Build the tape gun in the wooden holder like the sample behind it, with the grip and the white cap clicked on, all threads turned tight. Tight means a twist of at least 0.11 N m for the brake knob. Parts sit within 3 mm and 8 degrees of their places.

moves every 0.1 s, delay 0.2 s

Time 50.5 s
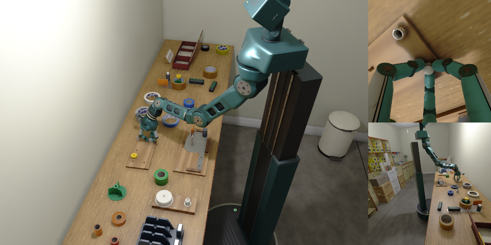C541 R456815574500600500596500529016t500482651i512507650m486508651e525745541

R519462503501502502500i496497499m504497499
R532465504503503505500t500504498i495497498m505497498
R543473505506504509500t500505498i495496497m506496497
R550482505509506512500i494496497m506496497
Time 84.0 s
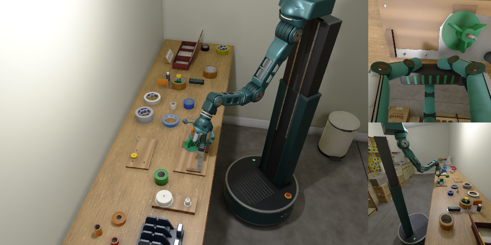C541 R523795543495600497562505578036t500476650i520512650m473516652e593751598

R498527491500501500500
R499518499
R499508501
R499503501
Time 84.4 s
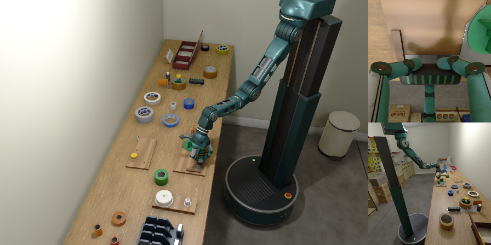C541 R522807534501600501564499577036t500476650i520512650m473516652e585742588

hold
hold
hold
R498502501499501497500
R496504501499502494500
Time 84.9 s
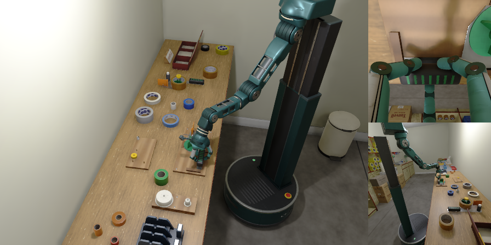C541 R522809535500600500564500577036t500476650i520512650m473516652e585742588

R497506500499501495500
R499508499
R500509500
R500508500
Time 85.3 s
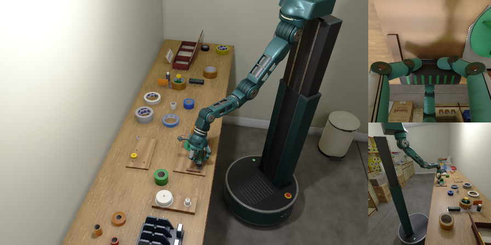C541 R521811535506600499565497576036t500476650i520512650m473516652e581739586

hold
R500502500
hold
hold
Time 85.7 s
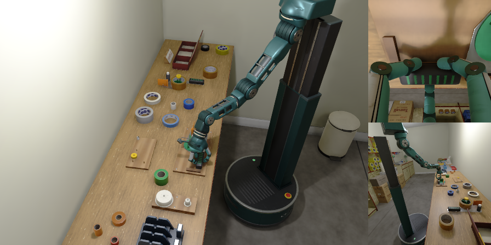C541 R521814535506600499565497576036t500476650i520512650m473516652e581738586

Ri491495496
Rt500501499i496498498m512493495
Rt500492501i506503501m501499499
R500499500t500486502i513507502m494503500
R500493500t500485502i514508502m493504500
R500486500i512507501m493504500
R501484500500500501500t500496501i505503501m497502500
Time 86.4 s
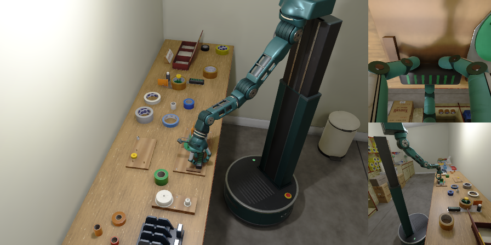C541 R521814535506600499565497576045t500470651i525514651m471517652e581738586

R503486500500500502500i501500500
R506490500501500504500t500501500
R507494499501500504500
R505497499501500503500
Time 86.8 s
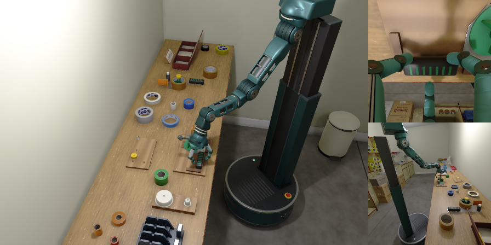C541 R522807535504600499565498576064t500460653i535520652m465520652e585742588

hold
hold
hold
Rt500505500i496498500m504498500
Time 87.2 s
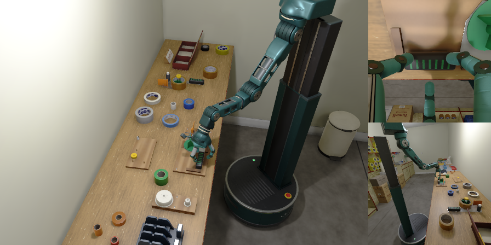C541 R523806534500600500565500576063t500461652i534520652m465520652e587744588

hold
R500500500t500505500i496498500m504498500
Rt500505500i496498500m504498500
Rt500505500i496498500m504498500
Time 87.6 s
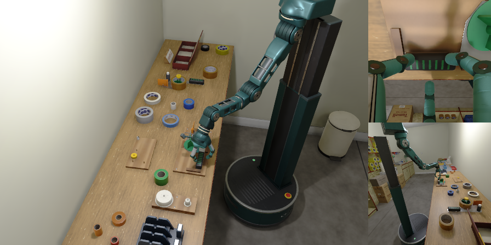C541 R523806534500600500565500576057t500464652i532519652m468519652e587743588

Rt500505500i496498500m504498500
Rt500505500i496498500m504498500
Rt500505500i496498500m504498500
Rt500505500i496498500m504498500
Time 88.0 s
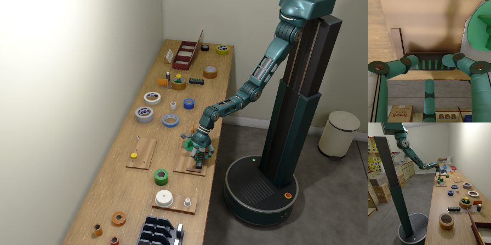C541 R523806534500600500565500576046t500470652i528516652m472516652e587743588

Rt500505500i496498500m504498500
Rt500505500i496498500m504498500
Rt500505500i496498500m504498500
Rt500505500i496498500m504498500
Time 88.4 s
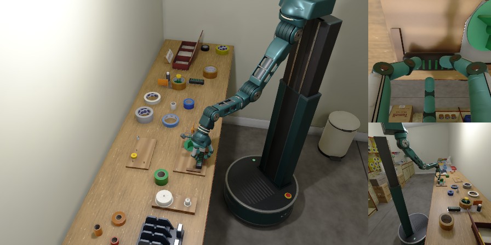C541 R523806534500600500565500576034t500477652i523513652m477513652e587743588

Rt500505500i496498500m504498500
Rt500505500i496498500m504498500
Rt500505500i496498500m504498500
Rt500505500i496498500m504498500
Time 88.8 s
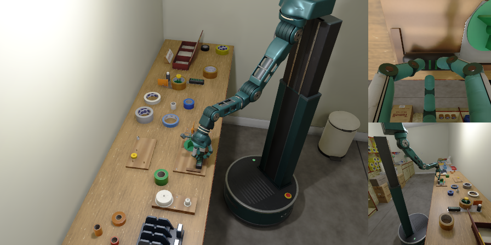C541 R523806534500600500565500576024t500483652i519511652m481511652e587743588

Rt500504500i496498500m504497500
Ri496498500m504497500
Ri496498500m504497500
Ri496498500m505497500
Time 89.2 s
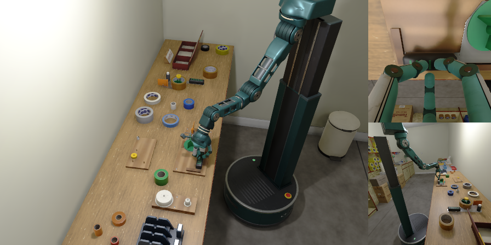C541 R523806534500600500565500576013t500489653i514508652m485508653e587743588

Rt500501500i499500500m501499500
Rt500507496i492495495m509495495
Rt500501500i498499500m502499500
R500502500t500504498i494496497m507496497
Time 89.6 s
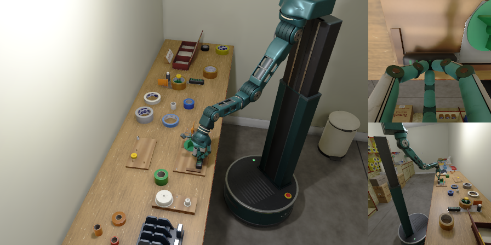C541 R523806534500600500565500576007t500490653i511506652m490506653e587743588

R500506500t500504498i494497497m507496496
R500508500t500498501i501500501m499501501
R500508500
R500509500
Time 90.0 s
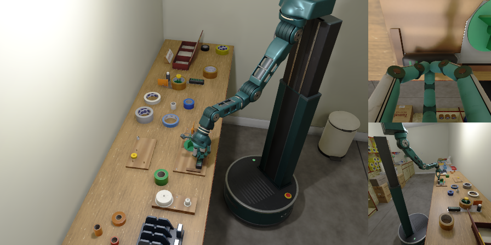C541 R523807534500600500565500576000t500492651i507504651m493504651e587743588

R501512500t500497501
R501516500
R501519500t500496502i501501502m498501502
R501519500m497502502
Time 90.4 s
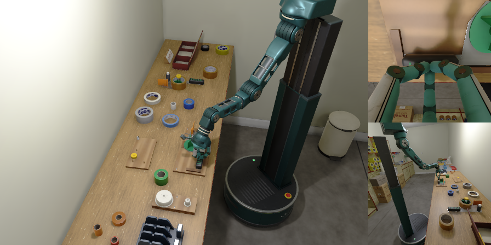C541 R523808534499600499565501576001t500492651i508505651m493504651e586743588

Rt500501500i497498499m503498499
R501520500t500507496i490494494m510494494
Rt500511494i485491490m516491490
R501519501t500511494i484491490m516491490
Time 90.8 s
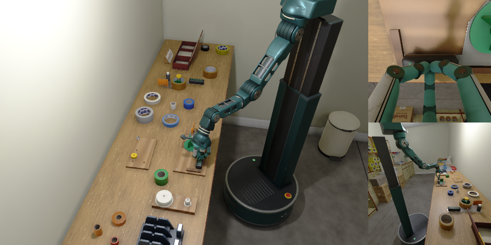C541 R523808534498600499565502576001t500492651i508505651m492504651e586742587

Rt500516491i478488484m522487484
R502512502t500520487i474485478m527485478
R502501502
R502491502i475485479m526485479
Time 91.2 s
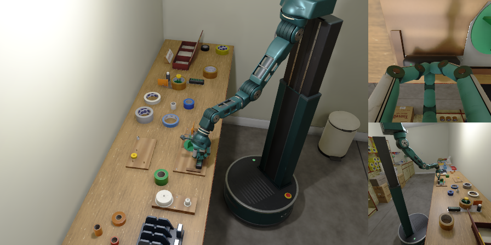C541 R523809534498600499565502576000t500494649i506504649m494504649e586742587

R501481501t500519487i475486480m525486479
R501480501t500519488i476486481m524486480
R502489501t500518489i477487482m524486481
Rm523487482
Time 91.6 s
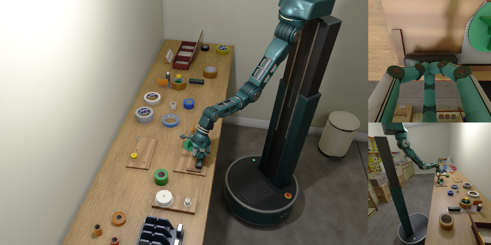C541 R523805534500600500565500576000t500494650i506503649m494503650e587744588

Rt500517490i478488483m522487483
Rt500516490i480488484m521488484
Rt500511494i486492490m515491490
R501498501t500506496i491495494m510494494
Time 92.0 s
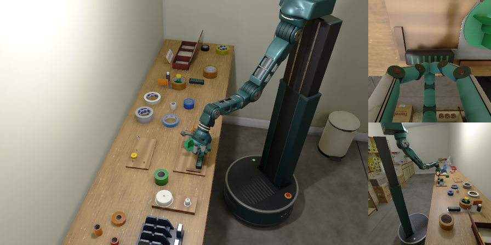C541 R523802534500600500565500576000t500494650i506503650m494503650e587744588

R501488502t500489503i506504502m494503502
R501479505500501500500t500462507i536521507m464521507
R502481517499503502500t500439503i556532503m444532503
R503488533497504504500t500449501i552530500m448530500
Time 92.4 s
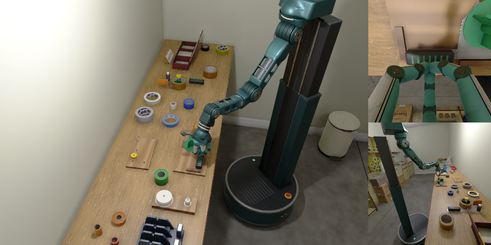C541 R523800535500600500565500576000t500492651i507504650m493504651e587744588

R506494551493507509500t500465495
R509497562490509514500
R511499567490511516500t500493498i504502498
R510499568492512515500t500499499m499501499
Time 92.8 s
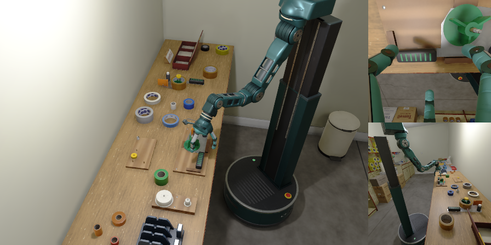C541 R525794551489599493571513570127t500429654i563536654m438536654e601756604

R509501567496513510500
R508502565500514505500
R507501565501515501500
R507501566501516499500
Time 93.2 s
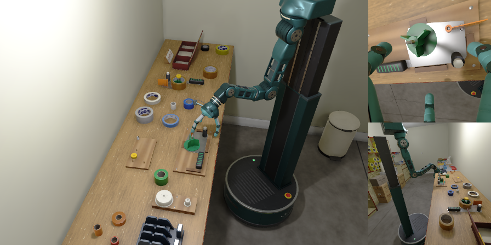C541 R528793576471595486576532556132t500426652i565537652m436537653e618761617

R507501567501517499500
R508501567502518499500
R508501567502518499500
R507501567502519499500
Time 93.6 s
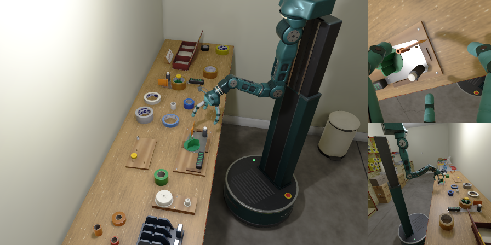C541 R532793605468594494587532537132t500426652i565537652m436537653e629762621

R507501566502519500500
R506501566501519500500
R507501567501519500500
R507501568502519500500
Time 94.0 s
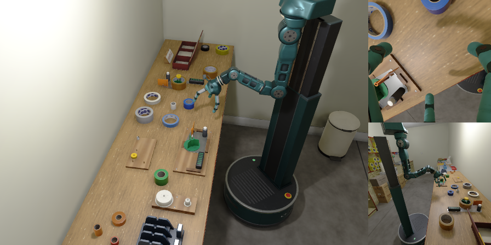C541 R535793633468595504594531513132t500426652i565537652m436537653e632762620

R507501568502518500500
R507501567502517500500
R507501567502516500500
R506501567502516500500
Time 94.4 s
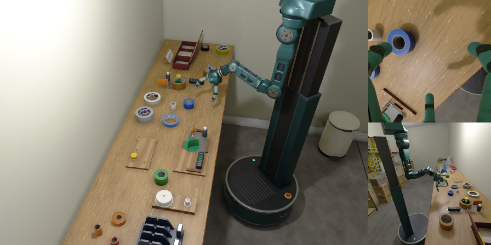C541 R538794662470594513594532487132t500426652i565537652m436537653e628762621

R506501568502515500500
R507501568502513500500
R508501567501512500500
R507501567501512499500
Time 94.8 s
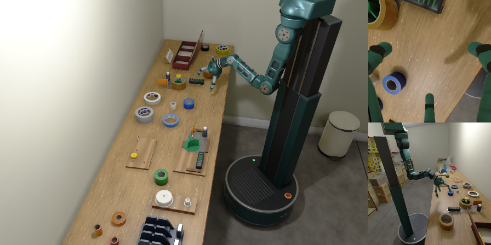C541 R542794691473594521588532467132t500426652i565537652m436537653e620761629

R507502567500511497500
R507502567498509495500
R506503565497508496500
R506504560497507497500
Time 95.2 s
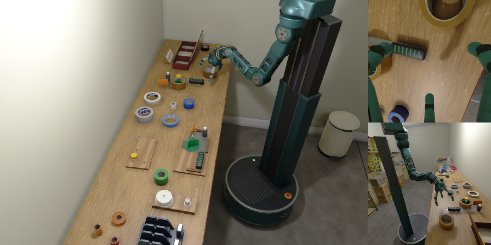C541 R545795720479595525582531452132t500426652i565537652m436537653e611756645

R505507545498505498500
R503508528499503500500
R502506513
hold
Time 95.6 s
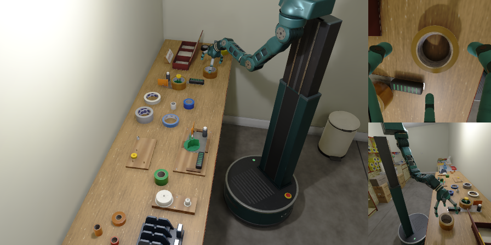C541 R548797745486597522578524442132t500426652i565537652m436537653e603745665

hold
R499500499
hold
hold
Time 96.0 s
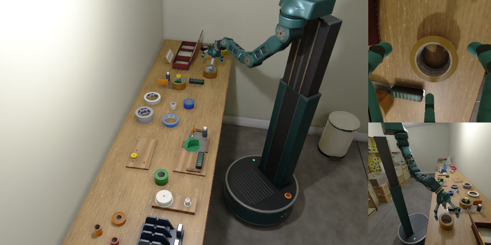C541 R549798748486597522577524442132t500426652i565537652m436537653e603743668

R500509500
R500518500
R500521500
R501520500
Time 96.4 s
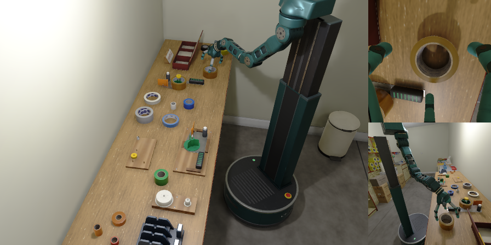C541 R548800748486597522577524442132t500426652i565537652m436537653e602742668

R501520500
R500519500
R499516500
R500512500
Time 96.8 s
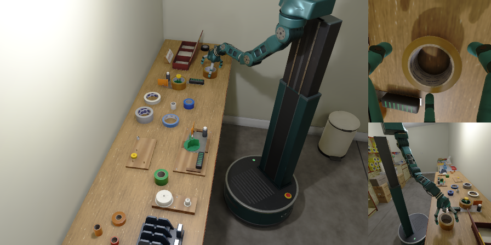C541 R549810748486597522577524442132t500426652i565537652m436537653e601740670

R500507500
hold
hold
hold
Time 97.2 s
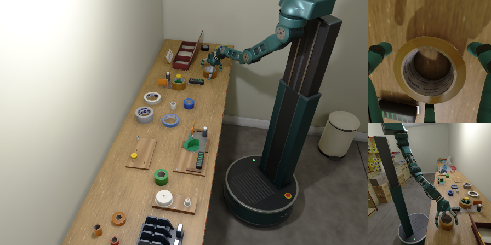C541 R549814749486597522577525442132t500426652i565537652m436537653e600738672

Rt500507500i494497500m505497500
Rt500512500i490494500m509495500
Rt500512500i489494500m510494500
Ri489494500m510494500
Rt500504500i495497500m504498500
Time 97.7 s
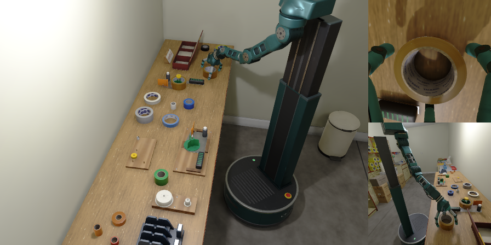C541 R548814749486597522577525442121t500432652i560535652m440535653e600738672

Rt500491500i499499500m501500500
Rt500497501i494497500m505497500
Rt500503501i488493500m512493500
Rt500511501i483490500m516491500
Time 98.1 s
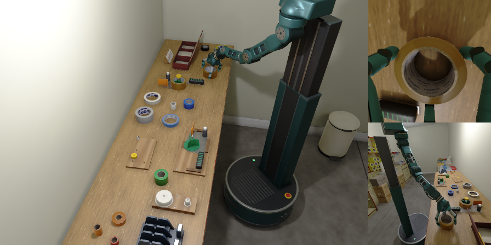C541 R549815748486597522577525442111t500433652i553531652m446531652e600738672

hold
Rm515491500
hold
R500491499
R500477497
R498465490501498500500
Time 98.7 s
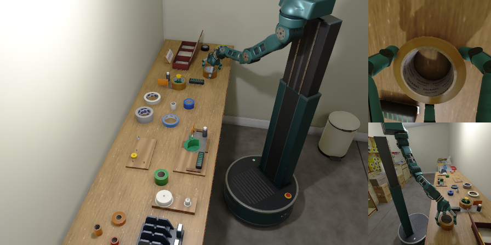C541 R548815749486597522577524442105t500437653i551530652m448530653e600738672

R496459478501496499500
R494460466502493500500
R492465453504490501500
R490472442505487502500
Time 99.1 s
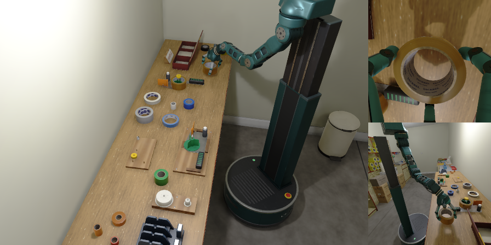C541 R548802744486596522579524444105t500437653i551530653m448530653e603745664

R488478437505485503500
R488482435504483503500
R488486435502482501500
R487490435501481499500
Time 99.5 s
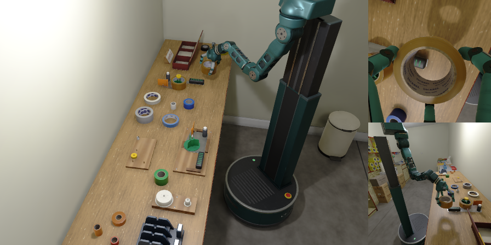C541 R543789721479594526587530461105t500437653i551530653m448530653e609755647

R486493435500480498500
R486494434500480498500
R487495434500479499500
R487497433500478499500i484492499m516492499
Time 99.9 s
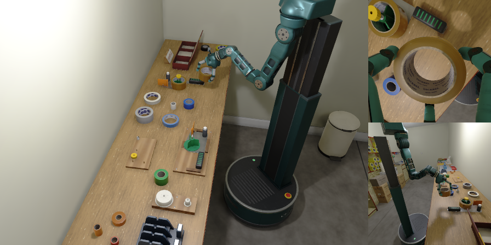C541 R537784689473594521595530490105t500437653i551530653m448530653e615760632

R487498434501477499500i484492499m516492499
R487498434501476499500i484492499m516492499
R487499434501476499500i484492499m516493499
R486500434501476500500i484492499m516493499
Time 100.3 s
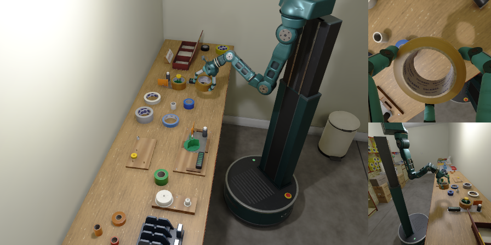C541 R533783664470594514595528517105t500437653i551530653m448530653e618761627

R486500433501476500500i484492499m516493499
R487500434500476500500i484493499m516493499
R487500434500476500500i484493499m516493499
R487500434501476501500i484493499m516493499
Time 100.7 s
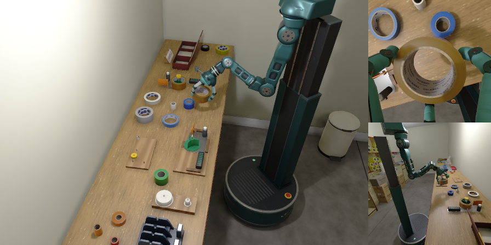C541 R526783632467594505581525553105t500437653i551530653m448530653e617761623

R486500434500477501500i484493499m516493499
R486500434498477498500i484493499m516493499
R486501434496478495500i484493499m516493499
R485501435495478493500i483493499m516493499
